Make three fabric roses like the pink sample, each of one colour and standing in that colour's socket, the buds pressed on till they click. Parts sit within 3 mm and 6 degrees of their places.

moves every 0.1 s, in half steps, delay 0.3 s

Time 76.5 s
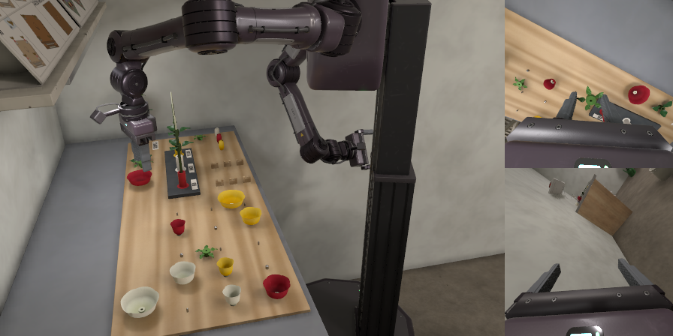C528 R607679621590518541512579440110e522610631 L426626508500600500446500584045e478533463

L512450599502504501500e488456575
L520452596e493458573
L528452592500502500500e496464570
L540454589500502500500e502466562
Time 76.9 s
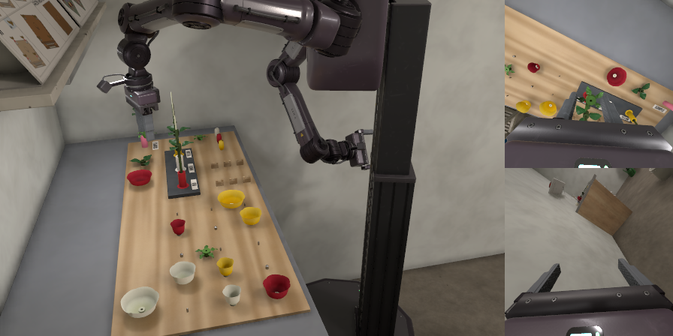C528 R607679621590518541512579440110e522610632 L427614532500600500448500586045e474524478

L550460582500502500500e505470554
L547470568500504500500e509470550
L538484553e509478541
L522504529e501496524
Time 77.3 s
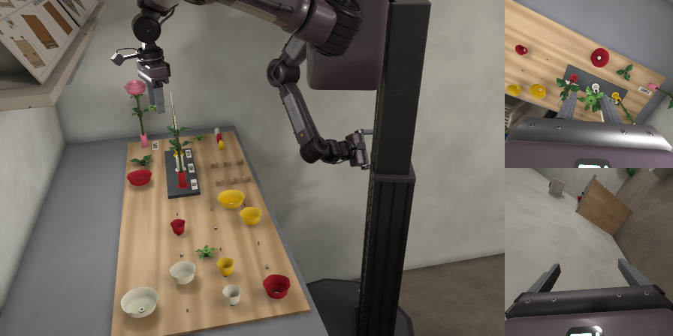C528 R608679621590518541512579440110e522610631 L435605552500600500450500586045e474516491

L509516510
L502514501
hold
hold
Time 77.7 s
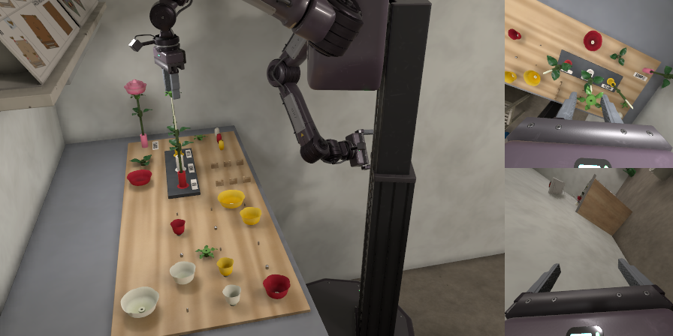C528 R608679622590518541512579440110e522610632 L440604560500600500451500587045e475514497

L505498498
hold
L500500496
L494504493
